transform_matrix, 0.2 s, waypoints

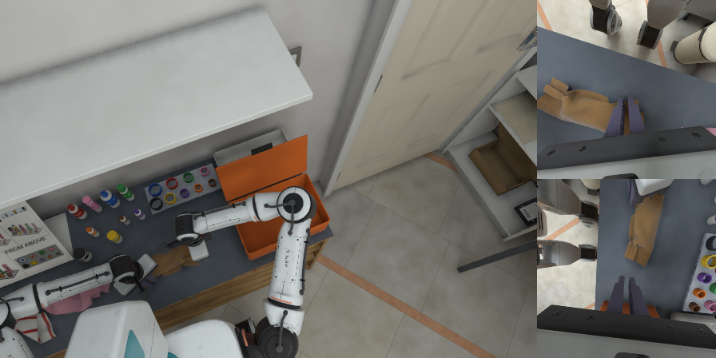R 387 -127 122, 0 0 -100, 100 -2 0, 11. L 379 87 14, 0 -1 -100, -44 90 -1, 10. Base. Camera 63 -234 1281, 38 -15 -91, -38 -93 -1
right matrix: 0.016 1.000 0.002 0.387 1.000 -0.016 0.001 -0.127 0.001 0.002 -1.000 0.122; gripper: 0.011
left matrix: -0.900 -0.436 -0.002 0.379 -0.436 0.900 -0.008 0.087 0.005 -0.006 -1.000 0.014; gripper: 0.010
base: 0.000 0.000 0.000

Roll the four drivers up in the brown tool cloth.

right matrix: 0.016 1.000 0.002 0.387 1.000 -0.016 0.000 -0.127 0.000 0.002 -1.000 0.122
left matrix: -0.900 -0.435 -0.004 0.378 -0.435 0.900 -0.001 0.089 0.004 0.000 -1.000 0.012; gripper: 0.008
